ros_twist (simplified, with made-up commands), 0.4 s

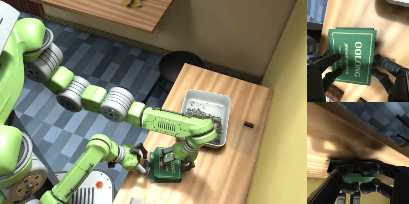R 421 -26 810, 65 8 -75, -13 99 0, 0, tips -1 -3 148, 18 11 109, -18 11 108, -18 -11 108. L 522 -44 828, -33 2 -94, 94 -5 -33, 69, tips 18 42 147, 18 -43 146, -18 -43 146, -18 41 147. Base. Camera 410 -546 1907, 4 60 -80, 100 -8 0

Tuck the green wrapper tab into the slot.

right_twist: {linear: {x: 0.004, y: -0.002, z: 0.007}, angular: {x: 0.00, y: 0.00, z: 0.00}}
right_gripper: {position: 0.000}
right_thumb: {thumb_x: 0.002, thumb_y: 0.011, thumb_z: -0.004}
right_index: {index_x: 0.000, index_y: 0.000, index_z: 0.000}
right_middle: {middle_x: 0.000, middle_y: 0.000, middle_z: 0.000}
right_ring: {ring_x: 0.000, ring_y: 0.000, ring_z: 0.000}
left_twist: {linear: {x: 0.000, y: 0.000, z: 0.000}, angular: {x: 0.00, y: 0.00, z: 0.00}}
left_gripper: {position: 0.070}
left_thumb: {thumb_x: 0.000, thumb_y: 0.000, thumb_z: 0.000}
left_index: {index_x: 0.000, index_y: 0.000, index_z: 0.000}
left_middle: {middle_x: 0.000, middle_y: 0.000, middle_z: 0.000}
left_ring: {ring_x: 0.000, ring_y: 0.002, ring_z: 0.000}
cmd_vel: {linear: {x: 0.000, y: 0.000}, angular: {z: 0.000}}
